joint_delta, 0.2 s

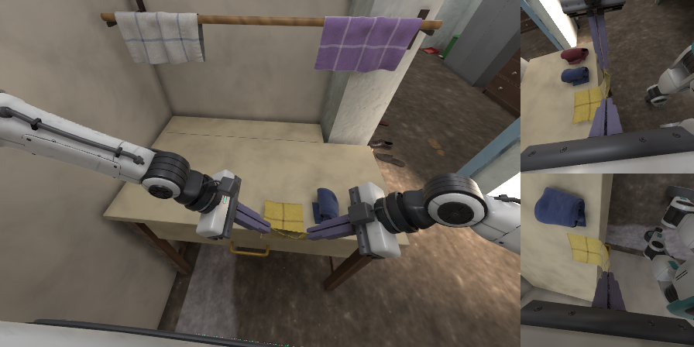R joints 44 61 -59 129 81 -60 -34, 359 -99 915, 10 59 -80, -99 1 -12, 2. L joints 108 39 -133 126 81 -18 -8, 364 20 915, 9 -62 -78, -99 1 -12, 2. Torso joints 393. Base. Head 6 49. Camera 148 8 1359, 66 7 -75, 10 -100 0

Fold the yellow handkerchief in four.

R523463498436548459486498 L463502542432717454301498
